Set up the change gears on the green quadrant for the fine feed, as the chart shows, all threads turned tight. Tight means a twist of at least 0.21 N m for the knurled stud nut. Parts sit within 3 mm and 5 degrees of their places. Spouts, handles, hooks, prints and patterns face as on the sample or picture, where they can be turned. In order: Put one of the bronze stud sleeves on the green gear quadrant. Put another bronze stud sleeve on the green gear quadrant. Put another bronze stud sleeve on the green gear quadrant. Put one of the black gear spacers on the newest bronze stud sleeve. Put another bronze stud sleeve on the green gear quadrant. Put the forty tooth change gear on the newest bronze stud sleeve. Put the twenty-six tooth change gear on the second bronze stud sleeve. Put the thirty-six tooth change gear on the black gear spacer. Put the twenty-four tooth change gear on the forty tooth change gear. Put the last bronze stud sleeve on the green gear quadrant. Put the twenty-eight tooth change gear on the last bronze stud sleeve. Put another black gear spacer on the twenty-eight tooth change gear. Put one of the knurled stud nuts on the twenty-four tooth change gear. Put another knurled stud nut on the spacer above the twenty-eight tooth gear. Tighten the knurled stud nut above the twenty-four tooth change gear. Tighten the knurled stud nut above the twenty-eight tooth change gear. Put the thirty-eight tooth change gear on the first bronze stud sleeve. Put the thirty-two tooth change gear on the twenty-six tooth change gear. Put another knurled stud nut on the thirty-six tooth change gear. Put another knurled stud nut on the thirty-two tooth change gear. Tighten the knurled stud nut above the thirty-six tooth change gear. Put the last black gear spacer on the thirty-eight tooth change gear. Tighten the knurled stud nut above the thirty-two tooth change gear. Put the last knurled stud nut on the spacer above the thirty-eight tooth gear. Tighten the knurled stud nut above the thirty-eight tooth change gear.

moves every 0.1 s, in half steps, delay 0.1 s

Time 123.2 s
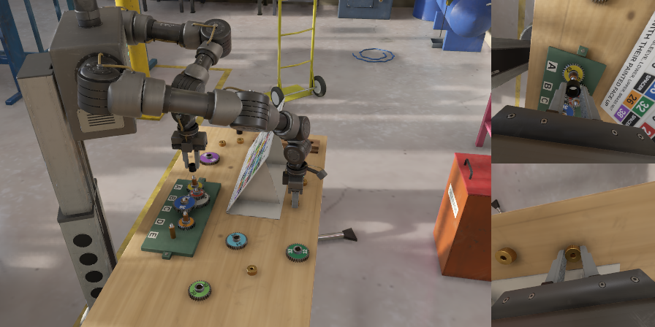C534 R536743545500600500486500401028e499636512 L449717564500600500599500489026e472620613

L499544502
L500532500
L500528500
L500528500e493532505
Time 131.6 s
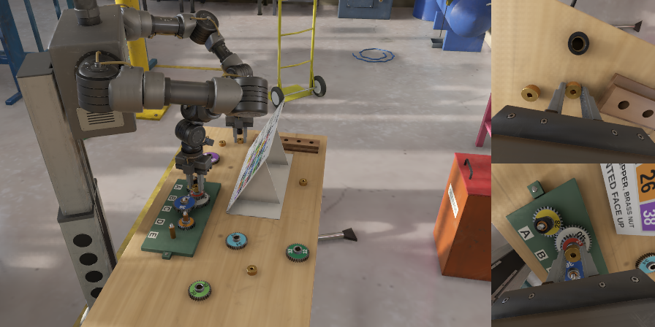C534 R453726547500600500588500453026e499629518 L488743648500600499600500493028e455631679

R502502501500614500500
R502502501500612500500
R502502501500612500500
R502502501500612500500e497504501
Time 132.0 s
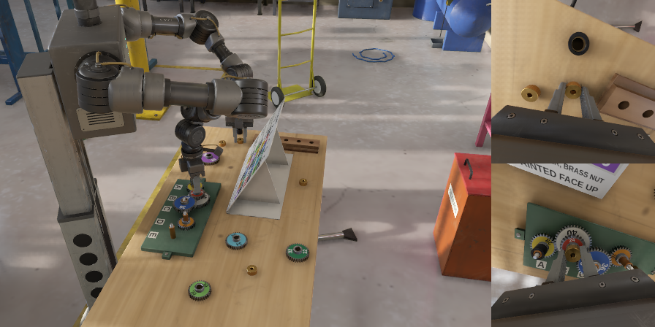C534 R453726547500600500523500403026e499630518 L488743648500600499600500493028e455631679

R502502501500612500500
R502502501500612500500
R502502501500612500500e501502498
R502502501500612500500
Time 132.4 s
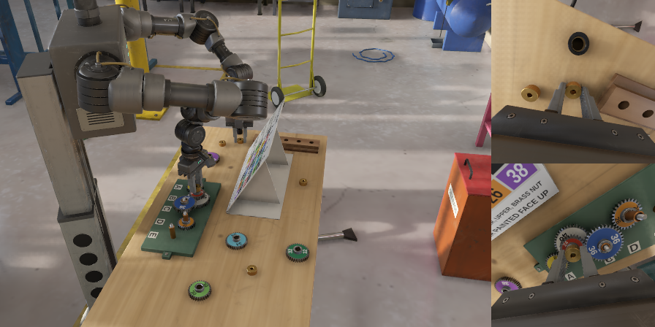C534 R453726547500600500443500418026e499631517 L488743648500600499600500493028e455631679

R502502501500612500500
R502502501500614500500
R502502501500614500500e499506497
R502502501500612500500
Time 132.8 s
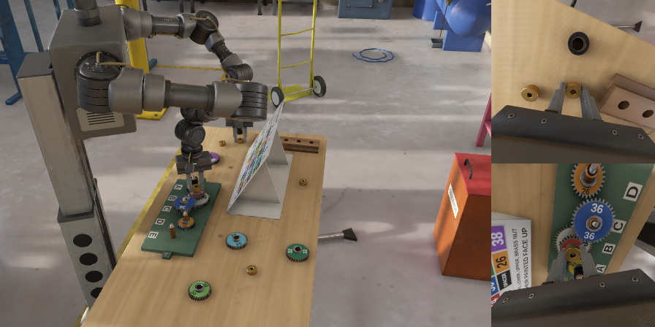C534 R453726547500600500401500487026e499632517 L488743648500600499600500493028e455631679

R500502500500604500500
R500502500500566500500e500502500
hold
R500502500500504500500
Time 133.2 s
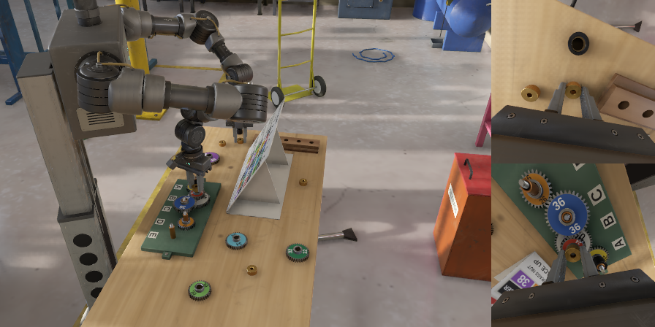C534 R453726547500600500415500553026e499632516 L488743648500600499600500493028e455631679

hold
R500502500500500500513
hold
hold
